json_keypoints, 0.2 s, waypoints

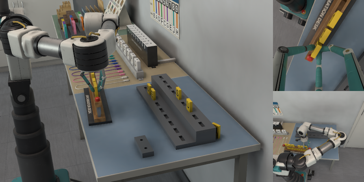R 322 -155 138, -5 3 -100, 100 -8 -5, 6, tips 0 -16 199, 5 4 198, -4 4 198. Base. Camera 141 -1666 813, 21 89 -42, 97 -25 -6
{"arm": {"points": [327.7, -157.9, 258.3, 309.3, -153.5, 139.1, 335.2, -155.6, 137.9], "thumb": [0.0, -15.9, 199.0], "index": [5.0, 4.1, 197.7], "middle": [-4.2, 4.1, 197.9]}, "base": [0.0, 0.0, 0.000]}

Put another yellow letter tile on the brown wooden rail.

{"arm": {"points": [327.8, -157.9, 251.3, 312.4, -153.8, 131.9, 332.4, -155.4, 131.0], "thumb": [0.0, -3.5, 195.1], "index": [-5.2, -4.5, 192.7], "middle": [5.9, -4.9, 192.9]}, "base": [-0.1, 0.0, 0.000]}
